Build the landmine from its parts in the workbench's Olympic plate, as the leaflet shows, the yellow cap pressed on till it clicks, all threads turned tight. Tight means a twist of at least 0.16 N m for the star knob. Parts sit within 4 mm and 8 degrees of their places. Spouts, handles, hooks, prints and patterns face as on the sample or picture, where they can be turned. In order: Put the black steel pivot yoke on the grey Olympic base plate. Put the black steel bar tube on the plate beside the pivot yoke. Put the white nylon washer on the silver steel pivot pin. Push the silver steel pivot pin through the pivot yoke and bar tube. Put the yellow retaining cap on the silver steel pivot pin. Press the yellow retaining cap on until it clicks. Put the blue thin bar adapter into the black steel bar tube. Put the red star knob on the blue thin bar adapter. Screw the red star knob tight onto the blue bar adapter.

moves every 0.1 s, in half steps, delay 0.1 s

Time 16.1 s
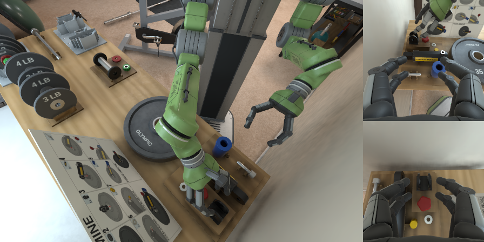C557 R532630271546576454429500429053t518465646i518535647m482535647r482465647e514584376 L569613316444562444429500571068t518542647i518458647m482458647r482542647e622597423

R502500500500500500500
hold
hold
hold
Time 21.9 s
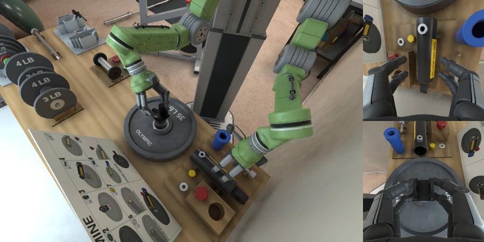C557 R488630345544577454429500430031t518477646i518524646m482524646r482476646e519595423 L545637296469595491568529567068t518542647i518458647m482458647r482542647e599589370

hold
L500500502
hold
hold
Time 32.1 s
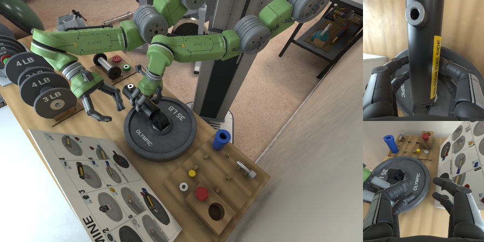C557 R451622335563564456442500418039t518472646i518527646m482528646r482472646e480582401 L471645363469595489568529568053t518535646i518466646m482467646r482534646e565581392

hold
L504494502498500498500
hold
hold
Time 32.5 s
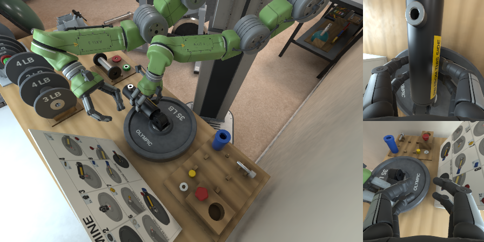C557 R451622336563564456442500418039t518472646i518527646m482528646r482472646e480582401 L471645363470595489568529567053t518535646i518466646m482467646r482534646e565580392

Ri500501500
Rt500493502i500507502m500507502r500493502
Rt500478504i500522504m500522504r500478504
Rt500464502i500534502m500534502r500466502
Rt500467499i500536498m500536498r500464498
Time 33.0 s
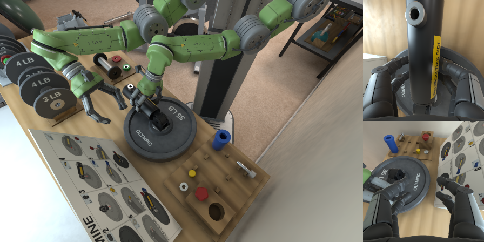C557 R451622336563564456442500418082t518450650i518548650m482548650r482452650e480582401 L472645363470595489568529567053t518535646i518466646m482467646r482534646e565580392

Rt500477496i500526496m500526496r500474496
Rt500488497
hold
hold
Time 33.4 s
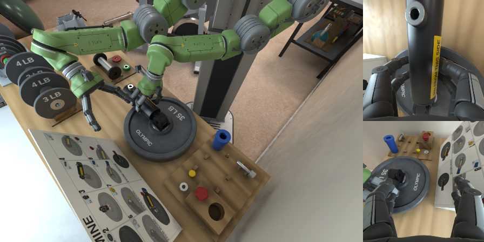C557 R451622336563564456442500418126t518426647i518573647m482573647r482426647e480582401 L472645363470595489568529567053t518535646i518466646m482467646r482534646e565580392

hold
Rt500506500i500497500m500497500r500503500 L502500502500500500500t500476493i500533490m500532490r500467489
Rt500513500i500492500m500491500r500509500 Lt500492498i500512498m500512498r500488498
Rt500512500i500488500m500488500r500512500 L504498504t500501500i500500501m500499500r500501500
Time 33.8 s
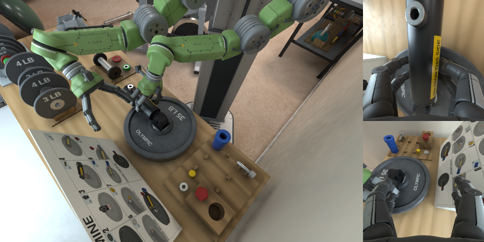C557 R451622336562564456442500418121t518432647i518570647m482569647r482430647e480582401 L471645362469595489568530568054t518535646i518465646m482466646r482535646e565580392

Rt500509500i500489500m500489500r500511500 Lt500501500i500499500m500499500r500501500
Rt500506500i500489500m500489500r500511500 Lt500501500i500499500m500499500r500501500
Rt500505500i500489500m500489500r500511500 L504500502t500502500i500499500m500499500r500501500
Rt500505500i500489500m500489500r500511500 Lt500505500i500495500m500495500r500505500
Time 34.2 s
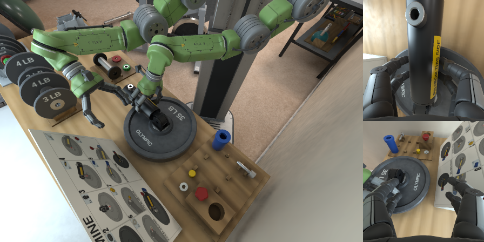C557 R451622336563564456442500418096t518443647i518555647m482554647r482445647e480582401 L472645363470595489568529567059t518538646i518463647m482464646r482537647e565580392

Rt500506499i500489499m500489498r500511499 L504498502i500495500m500494500r500505500
Rt500507500i500489495m500488494r500511495 L504494502t500502500
Rt500508500i500488489m500487488r500512489 L504486502i500499500m500498500r500501500
Rt500509498i500487485m500487486r500513485 L506472504
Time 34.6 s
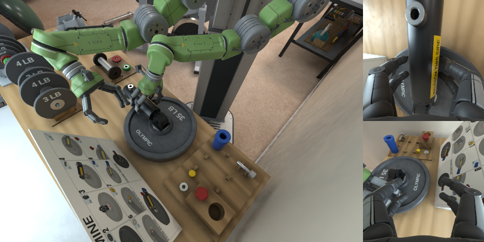C557 R451622336562564456442500418072t518451647i518539642m482538640r482461642e480582401 L472644363470595489568529567067t518541646i518458647m482459646r482542647e565580392

Rt500509494i500489489m500489490r500511489 L510458503
Rt500509491i500491494m500497495r500509494 L520444502
Rt500509488i500497498m500498498r500503498 L532434497t500497500i500503500m500503500r500497500
Rt500511490i500497500m500497500r500503500 L549432490t500492500i500508500m500508500r500492500
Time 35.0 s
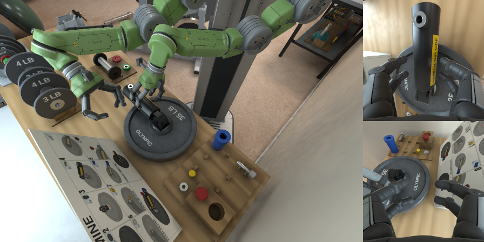C557 R451622336563564456442500418047t518465637i518527630m482529630r482473630e480582401 L475634363470595489568530567066t518541646i518459647m482459646r482541647e568582393

Rt500509493e498498498 L565436481t500488500i500512500m500512500r500488500e538522497
Rt500501502i500492498m500493498r500508498 L582452469498500498500t500488500i500512500m500512500r500488500
Rt500496502i500499500m500499500r500501500 L591466459t500497500i500506499m500506499r500494499
R502496502t500502499i500501500r500499500 L598484450498498496500t500487497i500519495m500519495r500481495
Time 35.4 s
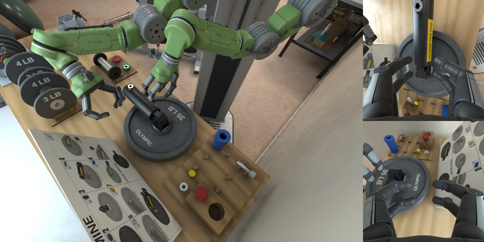C557 R451622336563564456442500418037t518469634i518523630m482524630r482477630e480582401 L490623357469594488568530567041t518528646i518471646m482471646r482529647e578587392

L600494444496498496500t500498500i500503500m500503500r500497500
L598500442t500490498i500513497m500513497r500487497
L596500444496498496500t500504501i500494502m500494502r500506502
R510498495500498500500 L598500444496498496500m500494502
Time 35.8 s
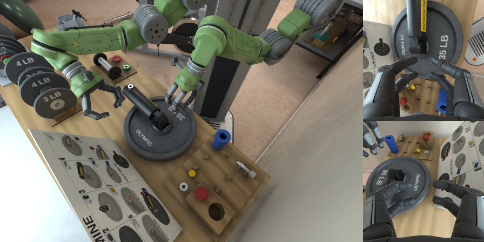C557 R451622336563564456442500418036t518473631i518525630m482526630r482475630e480582401 L510623345471595486568531567023t518521645i518482644m482482644r482518644e590591391

R521500486500498498500 L600500444496498496500t500505502
R538500473498498498500 L602502442496498496500t500502501
R553502462498496496500 L602500442496498496500
R566502451498494496500 L598500444496498496500
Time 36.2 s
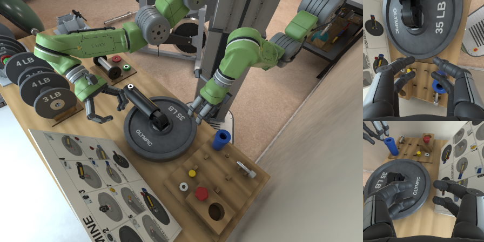C557 R458622330564563456444500417036t518473631i518526630m482526630r482474630e483583400 L530623333473595483567532567036t518526647i518474646m482474647r482526646e600593392

R574504444496494494500 L594500444496498496500
R578504442496494494500 L594500444496498496500
R576504442496494494500 L598498444496498496500
R576504442496494494500 L600500444496498496500
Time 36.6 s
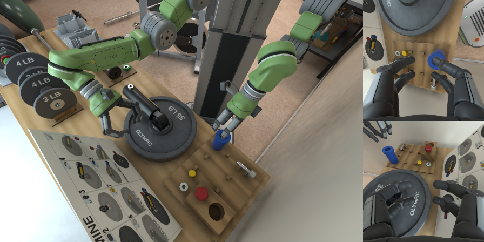C557 R473623318569559458448500415036t518474631i518526630m482526630r482474630e488585395 L549623321475595480567532567036t518526647i518474646m482474647r482526646e606594392

R576504442496496494500 L598500442496498496500
R575504440498496496500 L592498441
R575504440498494496500 L584498441496500498500
R576504442496494494500 L575500440
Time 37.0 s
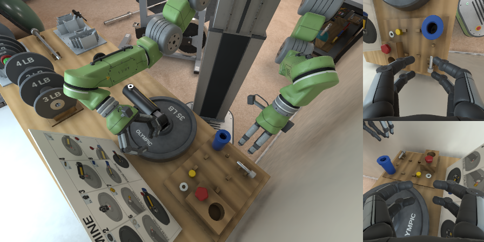C557 R488624306573556460452501413036t518474631i518526630m482526630r482474630e492586390 L568623309476595478567533566036t518526647i518474646m482474647r482526646e610594389

R576504442496494494500 L567500440
R578504442496496494500 L558498447
R576502442496496494500 L547498456
R568504448496496496500 L534498469
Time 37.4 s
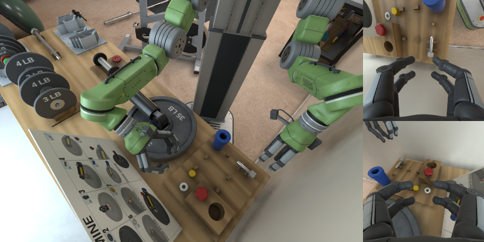C557 R504626293576552462455501411036t518474631i518526630m482526630r482474630e496585383 L580623298476594478568533566036t518526647i518474646m482474647r482526646e612592382

R559502455496496496500 L522498480
R544502468 L511498493
R528498480498498498500
R513496491
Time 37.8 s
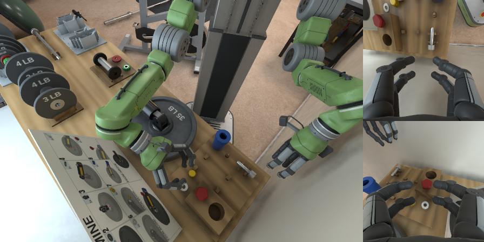C557 R513626285578550463457500410036t518474631i518526630m482526630r482474630e498583378 L583623295476594477568533566036t518526647i518474646m482474647r482526646e612591380

hold
hold
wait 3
R500500502
L500500502
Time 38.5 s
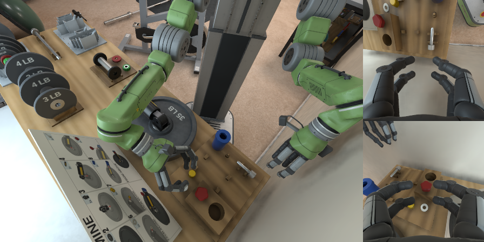C557 R514626285578550463458500409036t518474631i518526630m482526630r482474630e498583377 L583623295476594477568533566036t518526647i518474646m482474647r482526646e612592380

hold
R500498502
L500498502
hold
R500502502 L500502502
R500514502e498514496 L502514502e500514496
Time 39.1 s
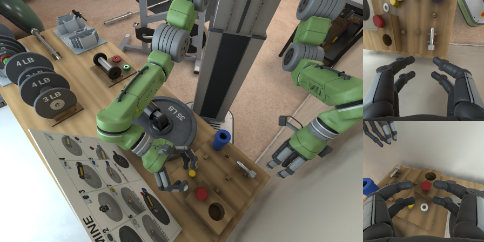C557 R514626285578550463458500409036t518474631i518526630m482526630r482474630e498582377 L582623295476594477568533566036t518526647i518474646m482474647r482526646e612592380

R500530502e498532496 L502532502e500532496
R502546502e500544496 L502548502e500546498
R502554500e498542494 L500556500e500548500
R502552502e498542496 L500552502e500546498
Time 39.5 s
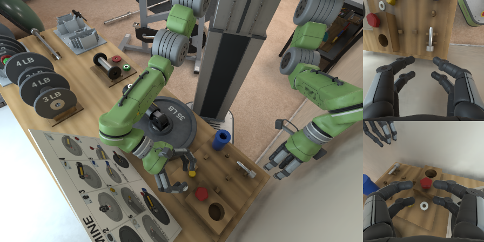C557 R514634285579550463458500409036t518474631i518526630m482526630r482474630e498590377 L582631295476594477568533566036t518526647i518474646m482474647r482526646e612600380

R500546502e500542498 L500544502e500544498
R500540504e500544498 L502538502e500544496
R502538504e500544498 L502540502e500544496
R502532504e500544500 L502532502e498540494
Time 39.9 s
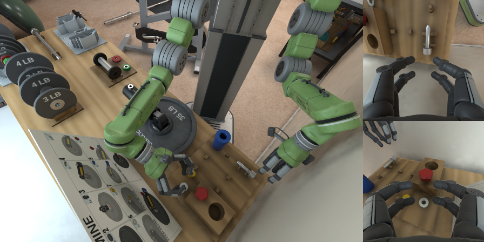C557 R513644285579550463458500409036t518474631i518526630m482526630r482474630e498599377 L582640295476594477568533566036t518526647i518474646m482474647r482526646e612609380

R502516502e500528498 L500516502e498526494
hold
L500498502
hold
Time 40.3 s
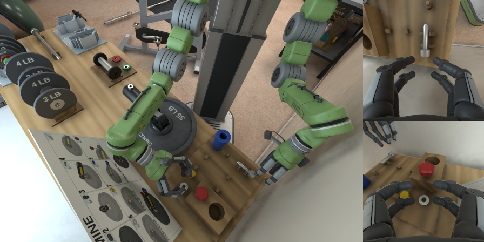C557 R514647285578550463458500409036t518474631i518526630m482526630r482474630e498603377 L582644295476594477567533566036t518526647i518474646m482474647r482526646e612612380

hold
R502504500 L500506500
R504512500 L498514500
R506520500 L496526498
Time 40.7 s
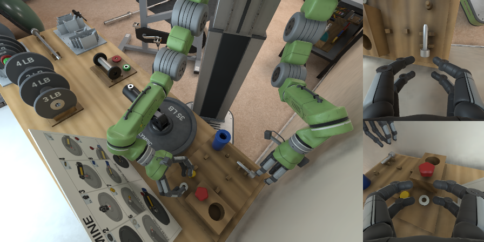C557 R514648285579550463458500409036t518474631i518526630m482526630r482474630e498603377 L582645295476594477568533566036t518526647i518474646m482474647r482526646e612612380

R508526499502500500500 L496534496500498500500
R510530499502502500500 L494538494
R510528497 L494536494
R508524499 L496528498
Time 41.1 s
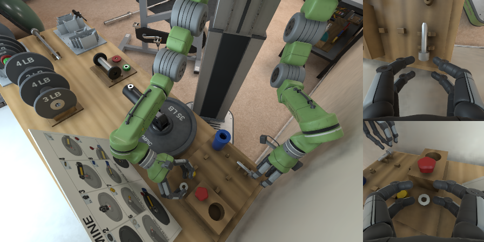C557 R515653284578550463457501410036t518474631i518526630m482526630r482474630e498603375 L581652293477595477567532567036t518526647i518474646m482474647r482526646e612614380

R504516500t500503500i500498500m500497500r500502500 L498520500t500497500i500502500m500503500r500498500
R504510502t500506500i500495500m500495500r500505500 L500510500t500495500i500504500m500505500r500496500
R502506502m500495500 L500504500t500495500i500504500m500505500r500496500
Ri500495500m500495500r500505500 Lt500495500i500504500m500505500r500496500
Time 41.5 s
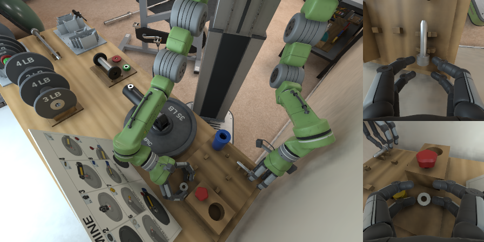C557 R516657284578550463457500410029t518478631i518523630m482523630r482477630e498602374 L580655293477595477567533567030t518522647i518477646m482477647r482523646e612614381

Rt500502500i500495500m500495500r500505500 L500500502t500495500i500504500m500505500r500496500
R502498502t500502500i500495500m500495500r500505500 Lt500495500i500504500m500505500r500496500
Rt500503500i500495500m500501500r500499500 Lt500501500i500499500m500505500r500496500
Rt500504499i500495500m500500499 Lt500501500m500505500r500496500
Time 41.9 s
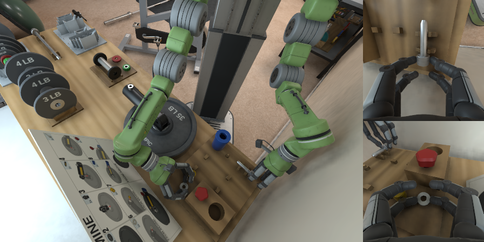C557 R516657284578550463457500410020t518481631i518517630m482520631r482480631e498602374 L580656293477595477567533567023t518518647i518479647m482483647r482519646e612614381

Rt500504499i500495500 Lm500505500r500496500
Rt500504500i500495500 Lm500505500r500496500
Ri500495500 Lm500505500r500496500
Rt500503500i500495500 Lm500505500r500496500
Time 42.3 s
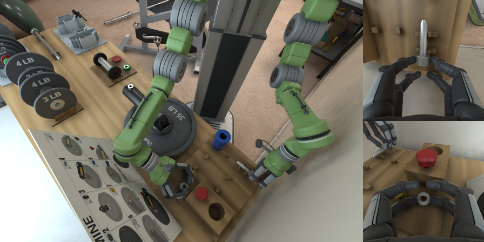C557 R516657284578550463457501410009t518486630i518511630m482520630r482479631e498602374 L580656293477595477567533567025t518519647i518478646m482489647r482514646e612614381

Rt500503500i500495500 Lm500505500r500496500
Rt500503500i500495500 Lm500505500r500495500
Rt500503500 Lr500495500
Rt500503500 Lr500495500
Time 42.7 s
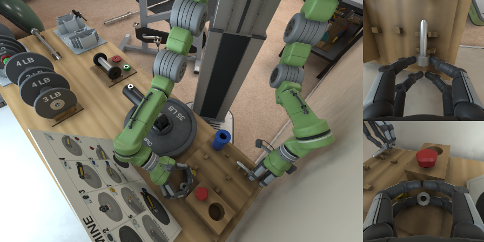C557 R516657284578550463457501410000t518489631i518505630m482520630r482479631e498602374 L580656293477595477567533567025t518519647i518478646m482494647r482509647e612614381

Rt500503500 Lt500498500i500501500m500503499r500499500
Rt500503500 Lt500487495i500517494m500518490r500484491
Rt500503500 Lt500497499i500502500m500502499r500496499
Rt500504500 Lt500494498i500507498m500509496r500491497
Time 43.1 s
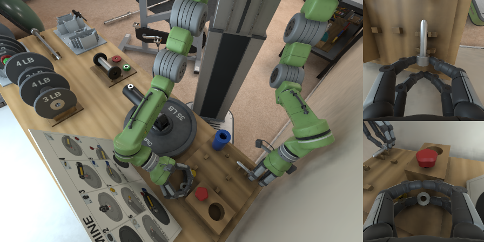C557 R516657284578550463457501410000t518492631i518505631m482520630r482479631e498602374 L580656293477595477567533567021t518517646i518480646m482496647r482507646e612614381

Lt500484494i500523491m500524487r500477488
Rt500500498i500496498m500497499r500503499 Lt500474487i500537481m500536474r500464475
Ri500495497r500504499 Lt500472485i500539478m500539471r500462472
Rt500501498i500494497m500496499r500504499 Lt500472485m500538471r500461472
Li500539478r500462472
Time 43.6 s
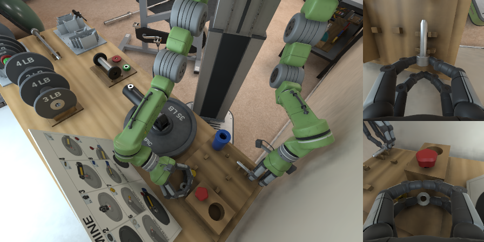C557 R516657284578550463457500410000t518492631i518504630m482519631r482480631e498602374 L580656293477595477567533567019t518516646i518481646m482497646r482506646e612614381

Ri500496498
hold
hold
Rt500502499
Ri500497498
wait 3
R500488502t500501499e500490496 L500490502e498492496
R500474502e500474496 L500474502e498476496
R500456502i500498498e500460498 L502456502e498460496
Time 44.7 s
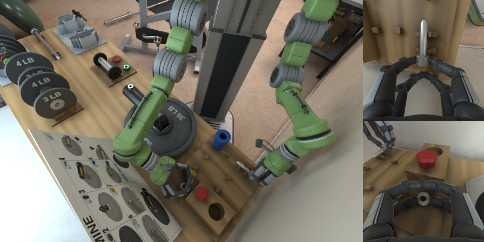C557 R516655284578550463457501410000t518491631i518504630m482519631r482480631e498601374 L580654293477595477567533567019t518516646i518481646m482497646r482506646e612613381

R502444504e500454500 L502444502e498452494
R502442504e500452500 L502442502e498450494
R502446504e500450496 L500444502e498450494
R500452502e498448494 L500450502e498450496
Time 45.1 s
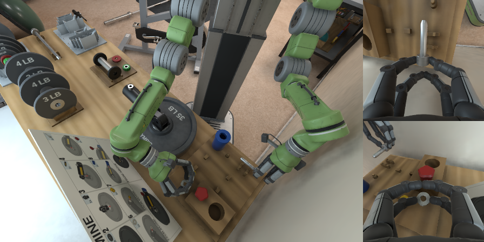C557 R516644284578550463457500410000t518491630i518504630m482519631r482480631e498592375 L580643293477595477567533567019t518516646i518481646m482497646r482506646e612603380

R500454502e498450494 L500454502e500452496
R500460502e498450494 L502462502e500454498
R502474504e497460492 L502474502e500466498
hold
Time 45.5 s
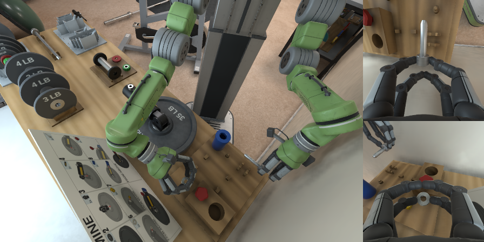C557 R516636284578550463457500410000t518491630i518504630m482519631r482480631e498582374 L580635293477595477567533567019t518516646i518481646m482497646r482506646e612594381

hold
hold
hold
hold
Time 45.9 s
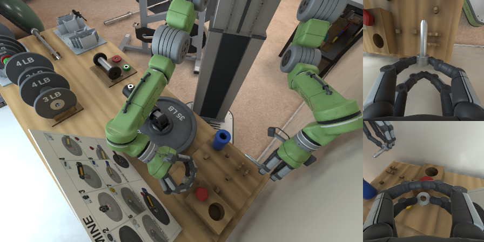C557 R516636284578550463457501410000t518491630i518504630m482519631r482480631e498582374 L580635293477595477567533567019t518516646i518481646m482497646r482506646e612594381

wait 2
R498496506504502502500 L495492508
R493494511508506501500 L487486517500498500500
R486490521514512501500 L474478528504496500500
R480486530520516500500 L461474539508492499500
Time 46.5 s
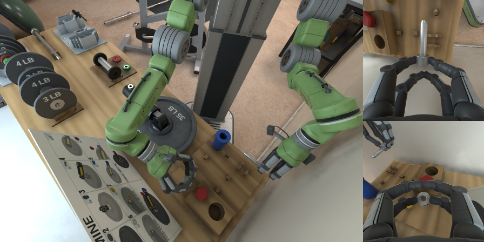C557 R515636285577552463454504411000t518491630i518504630m482519631r482480631e499583377 L579634295477595477566532567019t518516646i518481646m482497646r482506646e611594382

R475484536526520502500 L450472546512484501500
R473482538530522502500t500501499 L446476548518478501500
R473482538530522502500 L444478549522474500500
R473484536530522502500 L446480546524472500500
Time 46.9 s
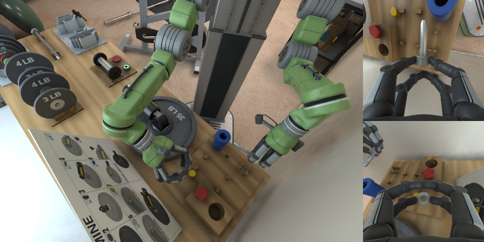C557 R509633292571560462442519421000t518491630i518504630m482519631r482480631e500586385 L568629304480597484558525578019t518516646i518481646m482497646r482506646e607591382

R473484536530522502500 L449484544524470502500
R473484538530522502500 L451484542524470502500
R471482538532522503500 L450484546524470502500
R471482538532522503500 L446480546524470502500
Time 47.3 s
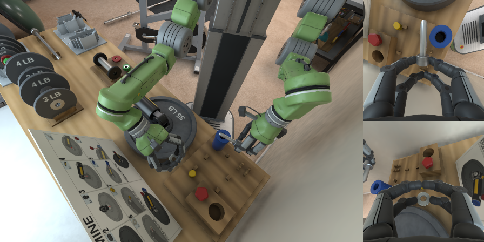C557 R503631299564568465430534437000t518491630i518504630m482519631r482480631e501586389 L557626313481598496540511591019t518516646i518481646m482497646r482506646e603587381

R471482538532524501500 L446482548524468502500
R473484540532524501500 L446482546526468502500
R471484540532524501500 L446482548526468502500
R473484538532522503500 L448482546524470502500
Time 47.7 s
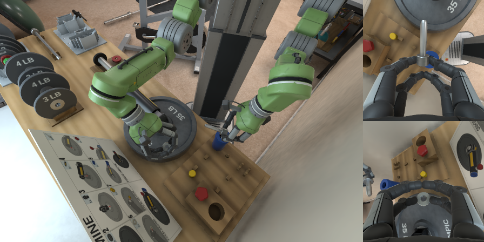C557 R497628307558577471420544459000t518491630i518504630m482519631r482480631e501584392 L546622323480598509519495598019t518516646i518481646m482497646r482506646e599581380

R473484536532522503500 L450486548524470502500
R473486536532524501500 L454492546526468502500e486490495
R474490532532524501500e492486495 L459500545526468502500e490498499
R480498530530522502500e493498493 L467506543524468502500e496498504
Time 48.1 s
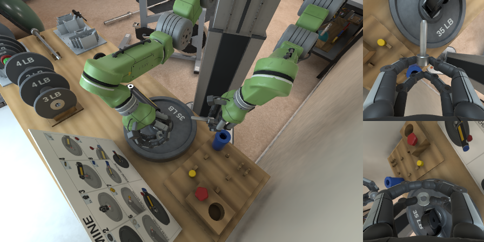C557 R490625315552583480415550484000t518491630i518504630m482519631r482480631e500580392 L535620333477595521497477597019t518515646i518481646m482497646r482506646e596578379

R482506524530522502500 L475516544524470502500
R484514523532522503500 L479520542524470502500
R486516521532522503500 L479522542524468502500
R486520521532524503500 L479522542524468502500
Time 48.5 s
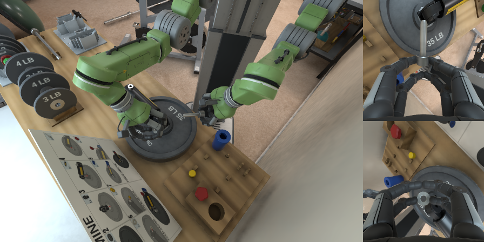C557 R486627320549587491413549508000t518491630i518504630m482519631r482480631e498578390 L529624341470590531477461589019t518515646i518481646m482497646r482506646e596579382

R485520519530524502500 L481520540524470502500t500473486i500539477
R483520519532524503500 L481520540524472502500
R484520521532524503500 L481522540522470502500
R483520519532524503500 L481522542522470502500
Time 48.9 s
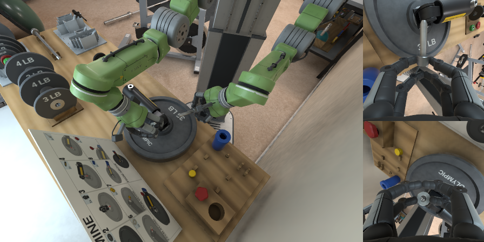C557 R483632324547588503416543534000t518491630i518504630m482519631r482480631e496575386 L524628350462584539459447574019t518515646i518481646m482497646r482506646e598581385

R486520521530524504500 L479524540522472502500
R486520521530522504500 L477524538518476503500
R486520521530522502500 L476524532514484501500
R487520517528520502500 L476522526508490501500
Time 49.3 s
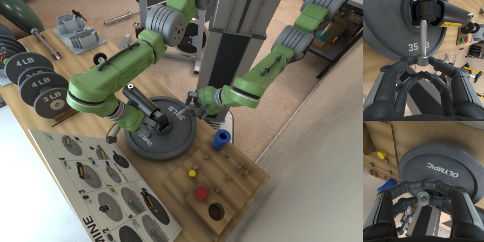C557 R479636328547587514423532556000t518491630i518504630m482519631r482480631e492572382 L519633357454578543447437557019t518515646i518481646m482497646r482506646e600584388

R491526515522518502500t500502499 L481516518
R495532514516514503500 L489510511
R499538512510508503500e489488487 L496502504e498504498
R503536510e493494489 Le498508500
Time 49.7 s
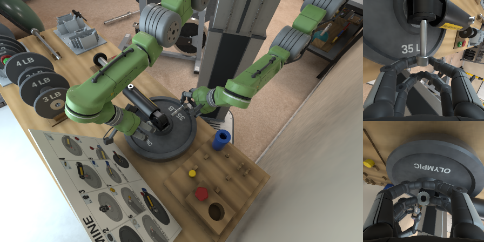C557 R477643331549585522431522569000t518491630i518504630m482519631r482480631e489570379 L515637360453576544446435554019t518515646i518481646m482497646r482506646e599585389

R504528506
R506520504500500500500
hold
hold
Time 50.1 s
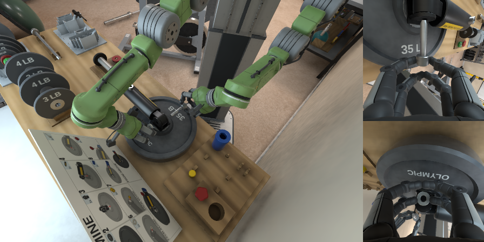C557 R477648332548584523431521569000t518491630i518504630m482519631r482480631e489571378 L515637360452576544446435554019t518515646i518481646m482497646r482506646e599585389

hold
R502498502
hold
hold
L502498502
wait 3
L496506506
